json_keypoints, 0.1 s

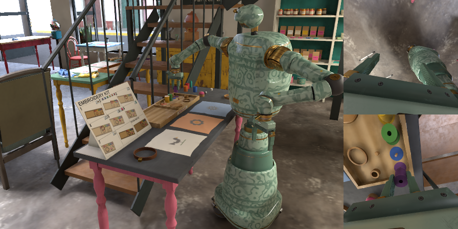R 295 -594 920, 0 -1 -100, 67 -74 1, 31. L 259 402 891, 0 0 -100, 0 -100 0, 110. Base. Camera 1123 1454 1520, -34 -88 -35, -93 37 -2
{"right": {"points": [295.6, -592.5, 1040.3, 278.5, -574.7, 920.2, 312.4, -612.4, 920.5]}, "left": {"points": [258.9, 401.5, 1010.8, 258.9, 336.6, 890.8, 258.8, 466.6, 890.8]}, "base": [0.0, 0.0, 0.000]}

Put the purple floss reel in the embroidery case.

{"right": {"points": [296.5, -589.8, 1037.6, 280.4, -573.0, 917.5, 312.4, -608.6, 917.7]}, "left": {"points": [258.7, 401.6, 1010.8, 258.7, 336.6, 890.8, 258.7, 466.6, 890.8]}}
